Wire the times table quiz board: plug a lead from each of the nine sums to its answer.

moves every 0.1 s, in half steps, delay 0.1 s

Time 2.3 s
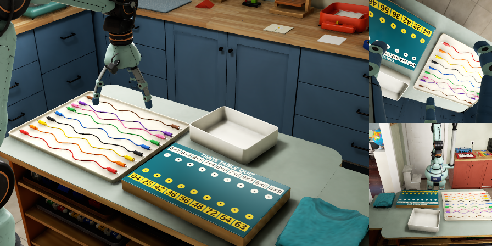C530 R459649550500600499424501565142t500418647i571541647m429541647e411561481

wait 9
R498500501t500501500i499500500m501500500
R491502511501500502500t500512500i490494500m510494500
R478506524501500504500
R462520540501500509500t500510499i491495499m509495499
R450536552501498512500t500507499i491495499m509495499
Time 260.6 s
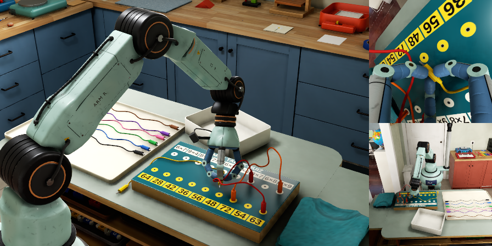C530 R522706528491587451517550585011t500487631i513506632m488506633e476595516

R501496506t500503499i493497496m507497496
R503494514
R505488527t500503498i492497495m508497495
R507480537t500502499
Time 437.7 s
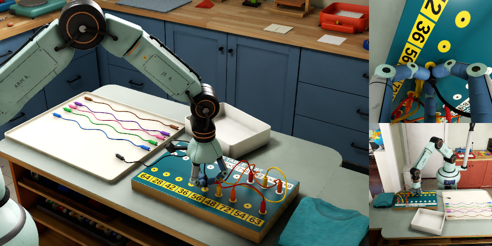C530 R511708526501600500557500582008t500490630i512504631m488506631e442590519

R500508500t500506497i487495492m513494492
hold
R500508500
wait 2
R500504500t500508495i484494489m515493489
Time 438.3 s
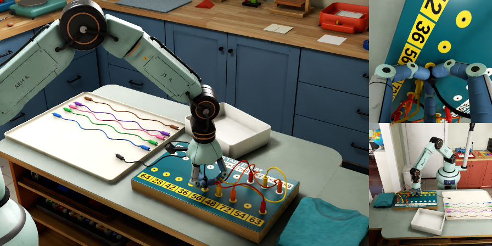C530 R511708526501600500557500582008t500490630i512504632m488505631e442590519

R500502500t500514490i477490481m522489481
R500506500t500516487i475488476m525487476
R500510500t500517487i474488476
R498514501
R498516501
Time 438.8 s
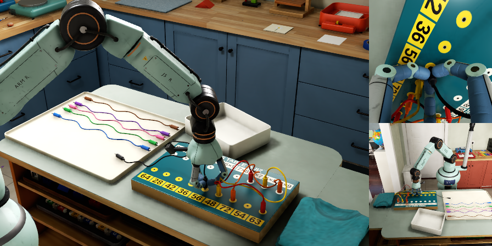C530 R511709526501600500557500582008t500490630i512505632m488505631e442590519

R500520500
R500522500
R501522502
R501522502
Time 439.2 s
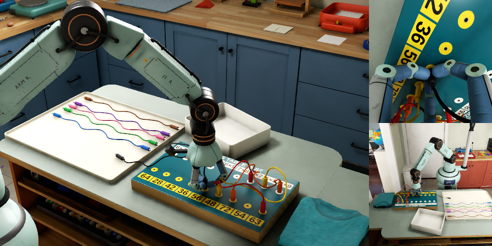C530 R511710526501600500557500582008t500490630i512505632m488505631e443591519

hold
hold
R499508503
R498502501
R498500501
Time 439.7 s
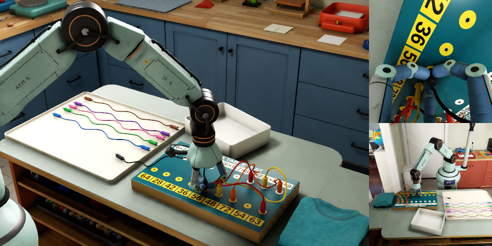C530 R511711526501600500557500582008t500490631i512505632m488505631e443591519

R498498501
R498496501
Ri474487474m526487475
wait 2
R498498501t500516487i476488477m524488478
R498500501t500507494i485494488m515493489
Rt500490501i504504498m496504498
Rt500484503i510508500m490507500
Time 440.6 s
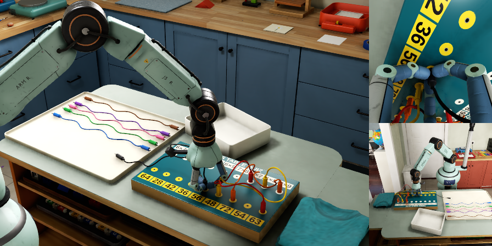C530 R511711526501600500557500582008t500490631i512505632m488505632e443591519

Rt500483504i512509501m489509501
Rt500491501i509506502
Rt500498499i503502501m497502501
hold
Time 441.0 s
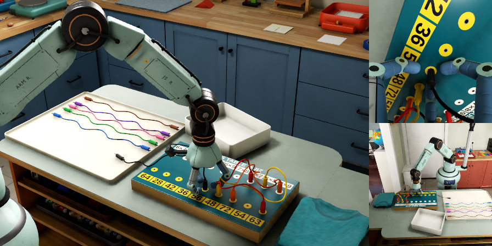C530 R510711526500600500557500582036t500474634i522513633m478513632e443591519

Rt500501499
R500498500
R500486500
R500470500
R500446500
R498428501
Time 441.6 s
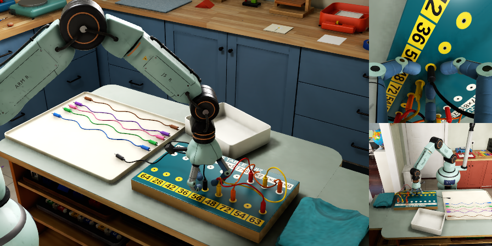C530 R511707526501600500557500582035t500475632i522513633m478513633e442589519

R494414506501506502500
R484414513504512503500
R468430529506524506500
R449460544507538512500
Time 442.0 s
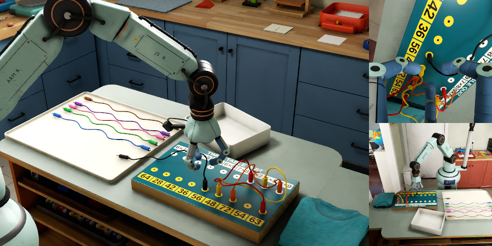C530 R509690527500600501561499579035t500475632i522513633m478513633e434581518

R430488560509554516500
R416510573510564519500t500505500i495497500m504497500
R409524576508568523500
R406532578507572526500m504498500
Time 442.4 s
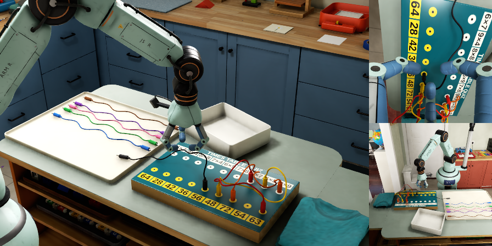C530 R491686542490599510589505545030t500477632i520512633m479512633e425575522

R409534579506570528500t500501499i497498498m503498498
R406536578503570530500t500505497i491495494m509495494
R406538578502570533500t500500499i497498499m503499499
R409536579500568534500t500503498i495497497m506497497
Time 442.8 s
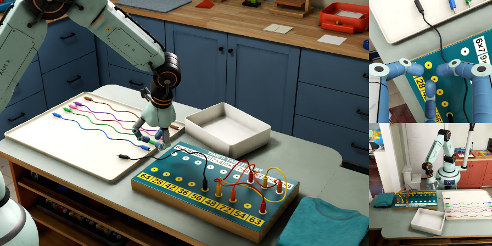C530 R473692558479596519598521499020t500481631i515509631m484509631e422574526

R413536574498564533500t500498502i505503503m496503503
R416540571496560534500m496502503
R431548558496548530500
R452552542496536522500
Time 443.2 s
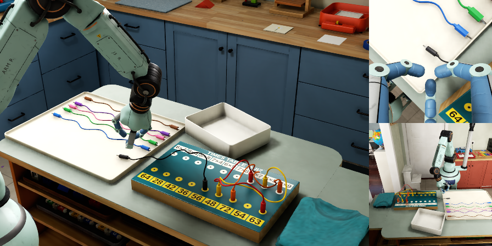C530 R453700575468590530578543454020t500481632i515509631m485509631e421576533

R470556525498522513500
R488550511500510504500
R496538505
R500524500
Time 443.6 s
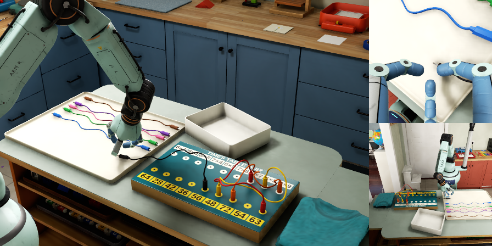C530 R445712581464587534563549440023t500480632i517510632m483510633e426582538

R502512499500500500500
hold
R500500500
hold
R500500500500498500500
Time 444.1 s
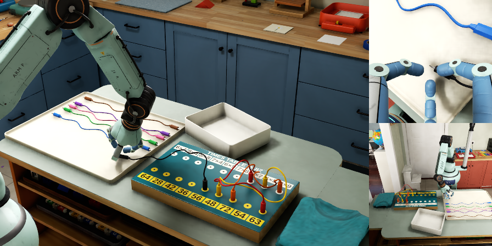C530 R445715581464587534563550440023t500480632i517510632m483510633e427585539

R504500500500494500500
R511500499500490500500
R512500498500488500500
R512500496500488500500
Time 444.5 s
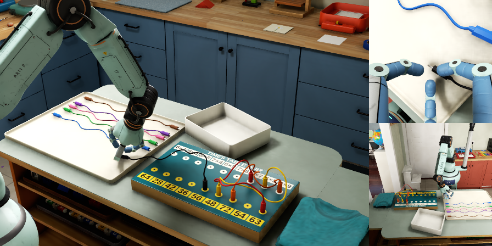C530 R447715581462587533566550443023t500480632i517510632m483510633e428585540

R510500497500488500500
R508502498500482500500
R505502502500472500500
R501506502501476502500
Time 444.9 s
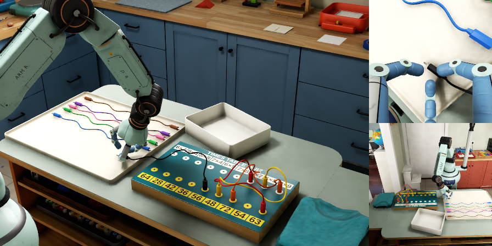C530 R449715580459587528572550452023t500480632i517510632m483510633e430587540

R500508500
R500510500500498500500
R500510500
R500510500
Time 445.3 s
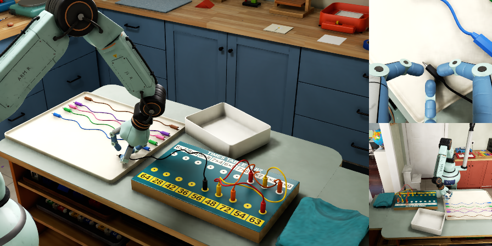C530 R448717580456586524576550458023t500480632i517510632m483510633e431590542

R500508500
R500506500
R500506500
R500508500
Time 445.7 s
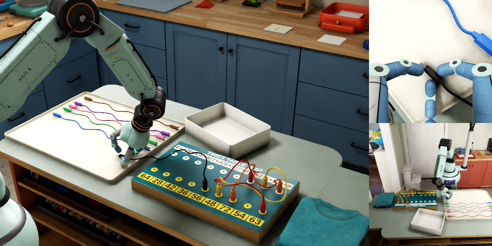C530 R448719580456586524576550458023t500480632i517510632m483510633e432591542

R500508500
R500508500
R500498500
R498498501m499502501
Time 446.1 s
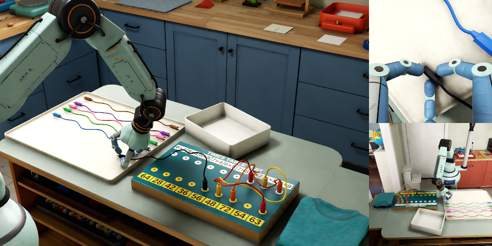C530 R449720580456587524576550458023t500480632i517509632m483508632e433592542

hold
R500500500m500501500
hold
hold
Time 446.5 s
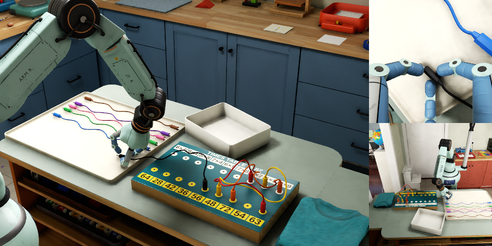C530 R448719581456587524576550458024t500480632i517510632m483510632e433592542

R500502500t500501499i498499499m502499499
Rt500504498i495497497m505497497
R500502500t500507496i491495494m509495494
Rt500510495i488493492m512493492
